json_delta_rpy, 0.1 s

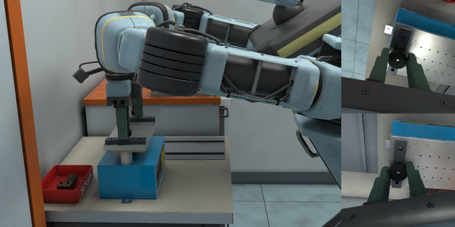R 498 -47 959, 0 0 -100, -32 95 0, 27. L 502 121 958, 0 -1 -100, 6 -100 1, 29. Base. Camera 291 1144 1290, 10 -96 -27, -100 -9 -4

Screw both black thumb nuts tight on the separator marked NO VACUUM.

{"right": {"rotation": {"roll": 0.0, "pitch": 0.2, "yaw": -12.8}, "grip": 0.00}, "left": {"position": {"x": 0.0, "y": 0.6, "z": 0.0}, "rotation": {"roll": 0.0, "pitch": 0.0, "yaw": -13.1}, "grip": 0.00}}
